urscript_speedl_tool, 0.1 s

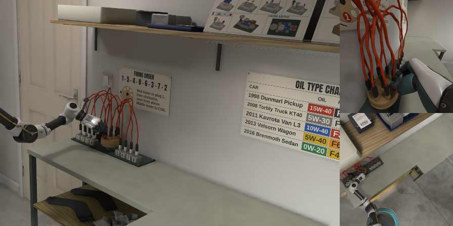R -338 666 2090, 55 75 36, 72 -20 -67, 1, tips 18 36 124, 16 59 126, 7 45 62, -10 44 56, -22 42 51. Base. Camera 1595, 2 25 97, 100 -6 0

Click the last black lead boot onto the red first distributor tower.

speedl(in_tool([-0.027, -0.011, 0.031, -0.12, 0.03, -0.16]), a=5)
rq_move(255)
set_thumb([0.000, 0.000, 0.000])
set_index([0.000, 0.000, 0.000])
set_middle([0.000, 0.000, 0.000])
set_ring([0.000, 0.000, 0.000])
set_little([0.000, 0.000, 0.000])
set_base([0.000, 0.000, 0.00])
